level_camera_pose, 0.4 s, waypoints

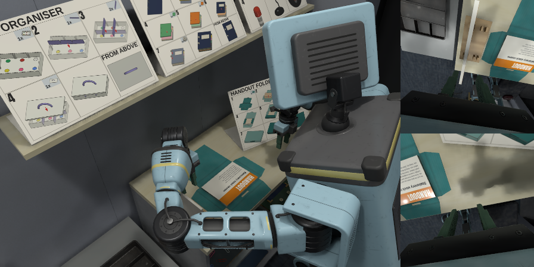R 301 927 1038, -4 100 -4, 72 6 69, 45. L -95 850 747, 13 98 -13, 73 0 68, 41. Base. Camera 1063, -4 63 77, 100 6 0
R575732509496600496572506569045 L476712437513598487573500568041 B500500500

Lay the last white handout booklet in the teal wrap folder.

R575732510 L476713437 B504499503
